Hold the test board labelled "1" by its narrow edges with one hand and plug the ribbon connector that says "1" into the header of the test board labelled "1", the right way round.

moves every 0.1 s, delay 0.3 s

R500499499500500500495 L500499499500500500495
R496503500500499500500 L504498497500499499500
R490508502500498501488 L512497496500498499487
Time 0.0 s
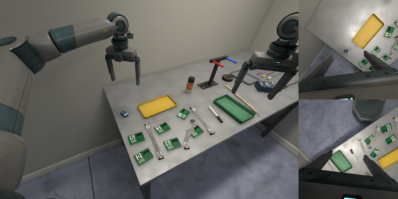C542 R611592360500600500404500528128e642535281 L470598395500600500596500472128e400543347

R478518505500495501500 L525495492500496497500
R467529509501492502486 L539493489499493496483
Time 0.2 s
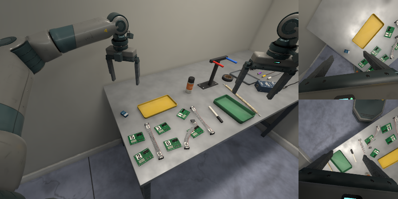C542 R611592360500600500404500528123e642535281 L470598395500600500596500472123e400543347

R455540513501489503500 L554491485499491494500
R447548516501487503485 L565489482498489493482
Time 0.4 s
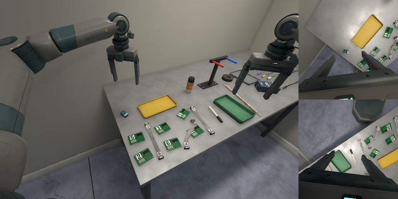C542 R609593361500600500404500527111e642536282 L472598394501600500596499473110e401543347

R442552518501486504500 L572487480499488492500
R439554518501485504484 L576486479499487491483e543495512
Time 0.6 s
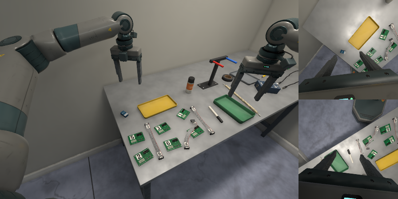C542 R604598363499600500403499522097e641538284 L479597393503600499597497477093e404543348

R439555518501485504500 L577486479499487491500e546493511
R439556517501485504485 L577485479499487491487
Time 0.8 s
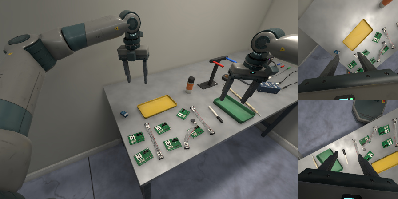C542 R593609366497600500401497513082e635544291 L492595389508600499599492485075e412542351

R445557515501487503500 L573486480500487491500
R453557512501489503493 L568487482500488492495
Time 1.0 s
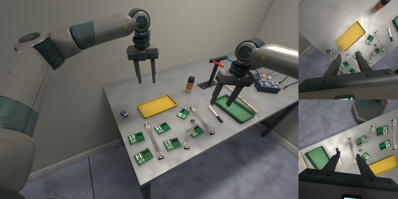C542 R583618369494600500400494504066e630549296 L505593386513599499599487493058e419541353

R466551508501493502500 L556489485501490493500
R479541504 L542492488501493495500
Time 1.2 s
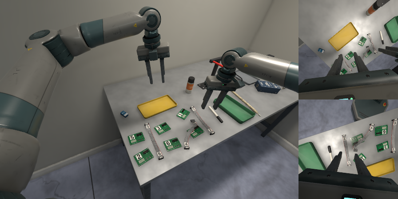C542 R573627372493600499400492496051e625555301 L517591383517598500598483500045e426540354

R490527501501498501500 L527494492
L514496495500498498500
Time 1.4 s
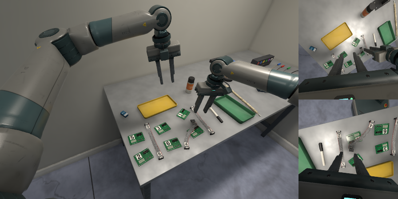C542 R568634374492600499401491492044e622558303 L525589381520598501598480505040e430539354

hold
R499501499
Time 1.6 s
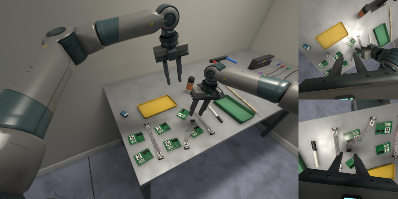C542 R565642374491600499401491490044e618564305 L532588379523597503597477509040e436538355

hold
hold
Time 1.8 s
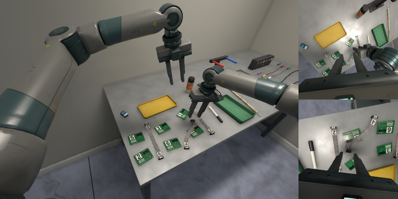C542 R564643375490600499401490490044e618565305 L534587379523597503597476510040e437538355

hold
hold
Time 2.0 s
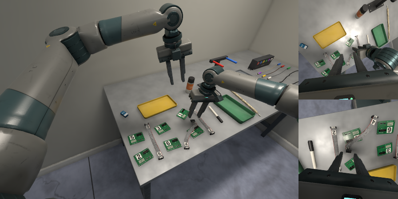C542 R564644375490600499401490490044e618565305 L534588379524597502597476510040e437538355

R500498498 L499499498
Re498496502 L499498498
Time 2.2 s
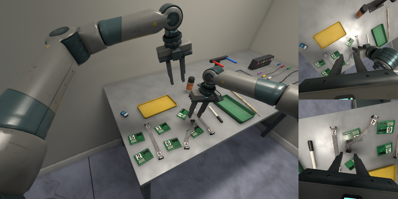C542 R564644375490600499401490490044e618565305 L534588379524597502597476510040e437539355

hold
hold
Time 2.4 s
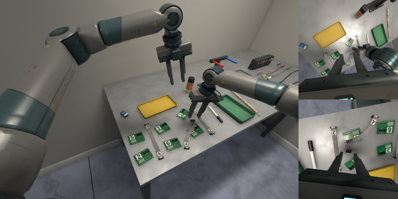C542 R564644375490600499401490490044e618565305 L534588379524597502597476510040e437539355

hold
hold
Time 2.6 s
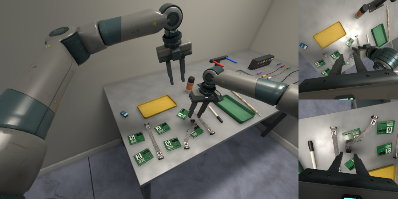C542 R564643374490600499401490490044e619564305 L534587379524597502597476510040e437538355

R499499499500500500495
R499503499
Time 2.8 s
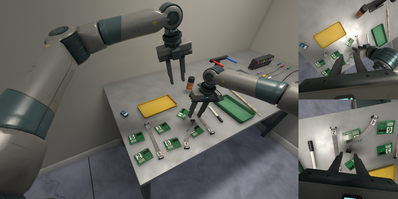C542 R564643374490600499401490490044e619563305 L534587379524597502597476510040e437538355

R498509499500500500496
R498515500
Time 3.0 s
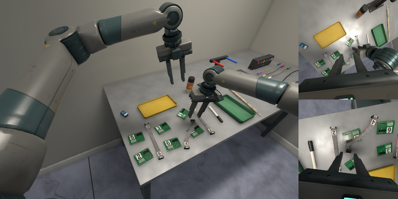C542 R564643374490600499401490490044e619563305 L534587379524597502597476510040e437538355

R498518500
R498517500
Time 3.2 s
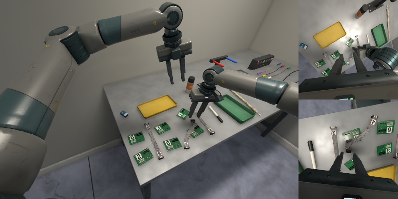C542 R564644374490600499401490490035e618564305 L534587379524597502597476510040e437538355

R498512499
R499506499
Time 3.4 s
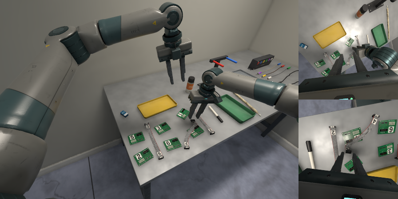C542 R564646375490600499401490490035e618564305 L534587379524597502597476510040e437538355

hold
hold
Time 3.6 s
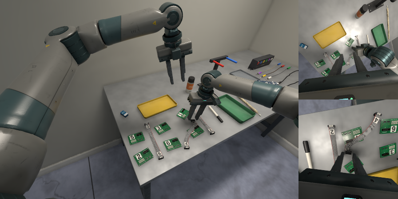C542 R564649375490600499401490490035e617566305 L534587379524597502597476510040e437538355

R500500499500500500465
hold
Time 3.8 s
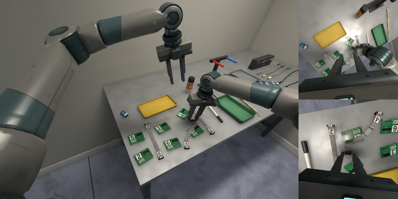C542 R563650375490600499401490490035e617567305 L534587378524597502597476510040e437538355

R500499499
hold
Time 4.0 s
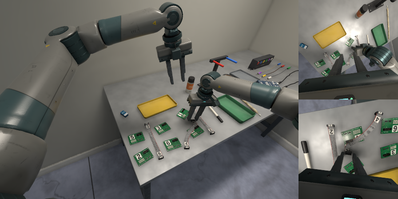C542 R563650375490600499401490490035e617567305 L534587378524597502597476510040e437538355

hold
hold
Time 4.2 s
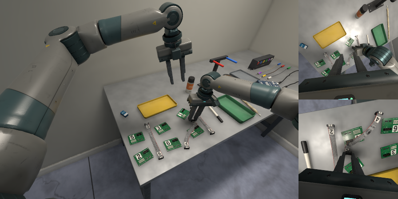C542 R563650375490600499401490490024e617567305 L534587379524597502597476510040e437538355

R500491499
R500480499
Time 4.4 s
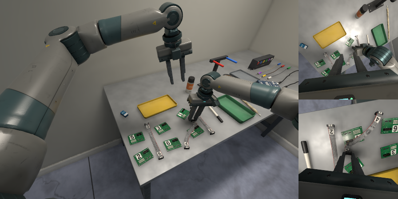C542 R563650375490600499401490490024e617567305 L534587379524597502597476510040e437538355

R500462499
R500446498500501499500
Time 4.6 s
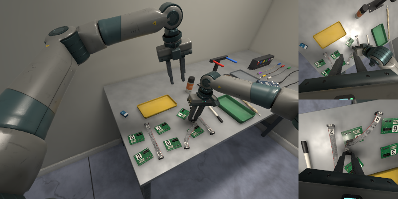C542 R563650375490600499401490490024e617567305 L534587379524597502597476510040e437538355

R499431497496505499500
R499425496492510499500
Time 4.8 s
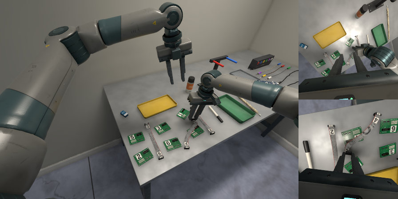C542 R564647375490600499401490490024e617566305 L534587378524597502597476510040e437538355

R499434494483519499500
R498449492476526500500
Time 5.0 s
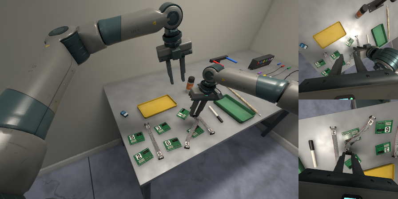C542 R564635375491600499401491491024e618559305 L534587378524597502597476510040e437538355

R496467492471532502500
R495478492469535505500
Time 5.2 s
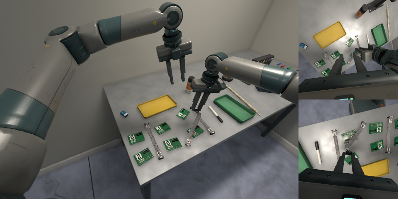C542 R564624374491599493400491500024e616553307 L534587379524597502597476510040e437538355

R494485492470535508500
R493487492471535511500 L500499498
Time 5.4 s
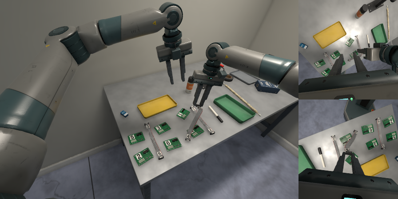C542 R564618373489598483401491514024e613551309 L534587379524597502597476510040e437538355

R492487493472535514500
R491486495473535517500
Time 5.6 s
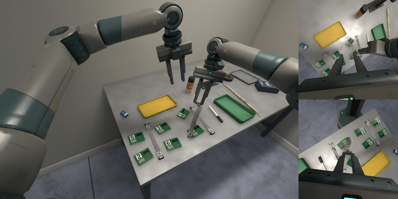C542 R563615372481593469406493535024e607551312 L534587379524597502597476510040e437538355

R491486497475535520500
R491485498478535522500 L501499498500500500497
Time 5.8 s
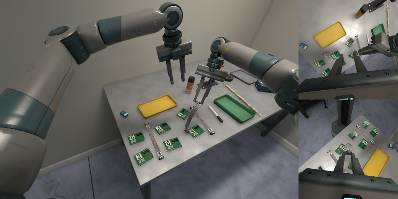C542 R561612371465584458419495558024e600555315 L534587378524597502597476510040e437538355

R492485500481535525500 L507499497
R492484501483535527500 L515499494
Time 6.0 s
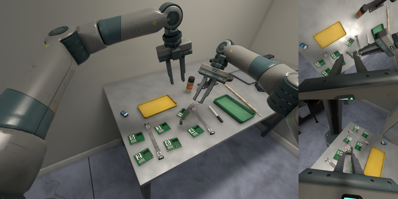C542 R560610371448573455432496573024e599559315 L534587378524597502597476510040e437538355

R494484503487533528500 L528500491500500500497
R496484504490530527500e550541458 L539501488500500500491
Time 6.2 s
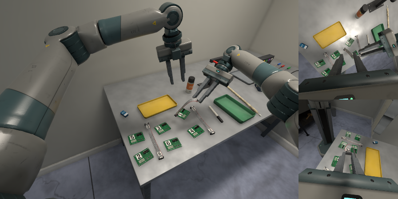C542 R559609371435564458444498583024e602562314 L534587378524597502597476510037e437538355

R498486503493524522500 L545505487
R498489502496518516500 L545510487
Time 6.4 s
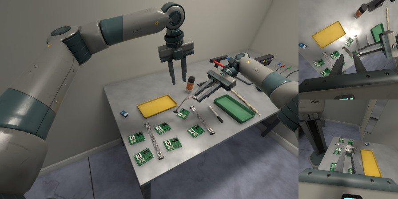C542 R557606372416546470465499594024e615571306 L538587377524597502597476510034e441538355

R498492501498511510500 L534515490
L521516494
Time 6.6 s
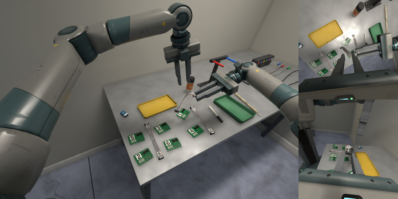C542 R556605373407533481480500598024e622577300 L545588376524597502597476510028e447538355

L510512497501500499500
L503506499501500499497
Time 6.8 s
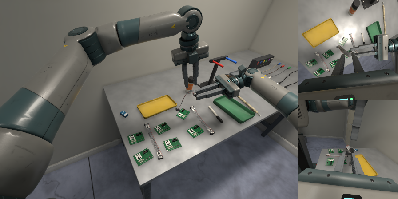C542 R556603373404526488488500599024e626581296 L551590374523597502597476510028e453539355

hold
hold
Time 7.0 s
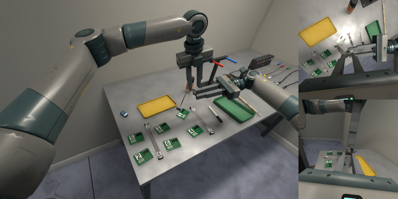C542 R556603373404524490489500599024e626581295 L553592373523597502597477510028e454540355

hold
hold
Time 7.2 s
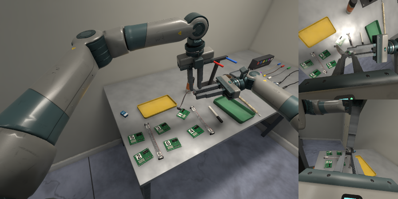C542 R556603373403524490490500599024e627581294 L554593373524597503597476510025e455541355

L499499499
hold
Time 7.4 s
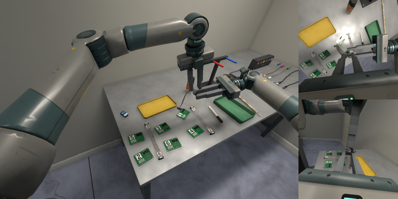C542 R556603373403524490490500599024e627581295 L554593373524597503597476510025e455541355

hold
hold
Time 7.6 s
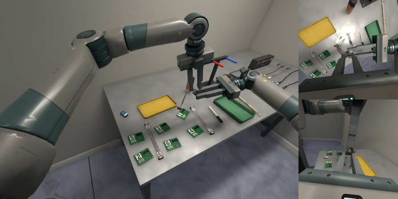C542 R556603373403524490490500599024e627581295 L554593373524597503597476510025e455541355

hold
R497499499 L498499499
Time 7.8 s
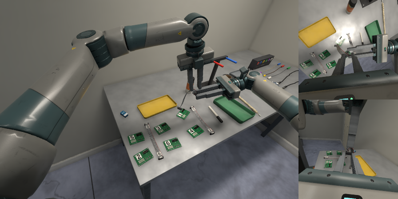C542 R556603373404524490490500599024e627581295 L554593373524597503597476510025e455541355

hold
hold
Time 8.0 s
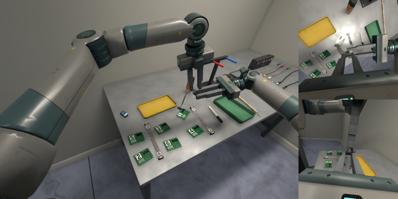C542 R556603373404524490490500599024e627581295 L554593373524597503597476510025e455541355

hold
hold
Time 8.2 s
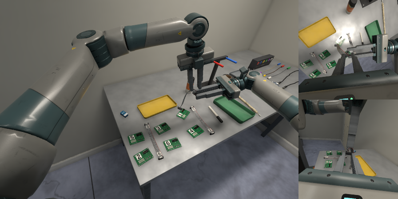C542 R556603373404524490490500599024e627581295 L554593373524597503597476510025e455541355

L501497499501501498487
L504496499502501496500
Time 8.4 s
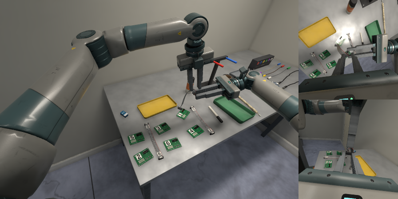C542 R556603373404524490490500599024e627581295 L554593373524597503597476510025e455541355

L507497499502501496500
L508500499
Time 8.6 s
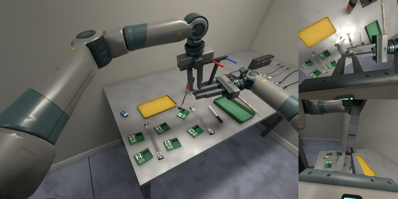C542 R556603373404524490490500599024e627582295 L554593373524597503597476510023e455541355

L507504500
L504508500
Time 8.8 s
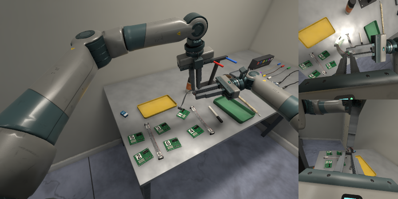C542 R556603373404524490490500599024e627582295 L555593373527596504596473509012e454541355

L500510499
L496510499
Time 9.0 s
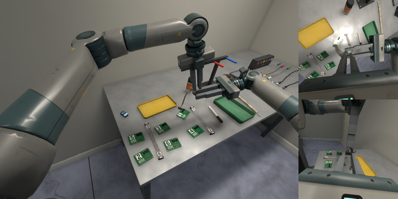C542 R556603373404524490490500599024e627582295 L557593373528596504596472508012e455542355

L493509498
L492508498
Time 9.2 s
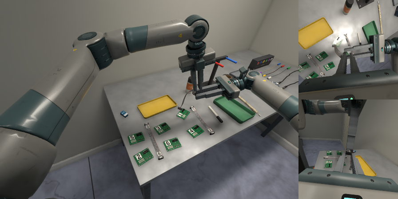C542 R556603373404524490490500599024e627582295 L557594374528596504596472508012e456542355

L494507499
L497506500
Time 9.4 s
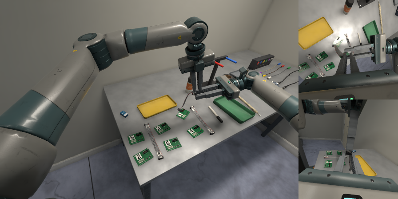C542 R556603373404525490490500599024e627581295 L557596373528596504596472508012e455543355

L498505500
L499504500
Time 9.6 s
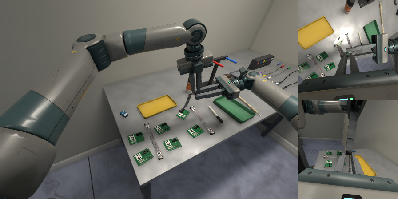C542 R556603374404525490490500599024e627581295 L556597373528596504596472508012e454544355

L499503500501500499500
hold
